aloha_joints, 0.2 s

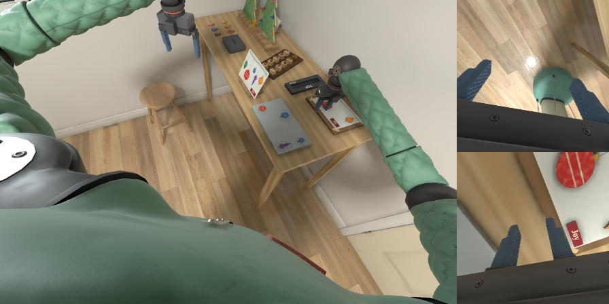R joints 47 26 -49 86 49 -102 12, 847 -144 69, 1 0 -100, 50 -87 1, 37. L joints 65 70 -61 115 84 -98 43, 676 432 308, 0 0 -100, 0 -100 0, 110. Torso joints 798. Base. Head 22 60. Camera 126 29 720, 46 19 -87, 38 -93 0
[1.142, 1.215, -1.069, 2.005, 1.473, -1.715, 0.745, 1.00, 0.814, 0.452, -0.857, 1.508, 0.856, -1.773, 0.209, 0.33, 0.798, 0.000, 0.000, 0.000, 0.386, 1.046]

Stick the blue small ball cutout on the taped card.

[1.142, 1.215, -1.069, 2.005, 1.473, -1.715, 0.745, 1.00, 0.811, 0.496, -0.906, 1.591, 0.907, -1.761, -0.037, 0.33, 0.798, 0.000, 0.000, 0.000, 0.384, 1.045]
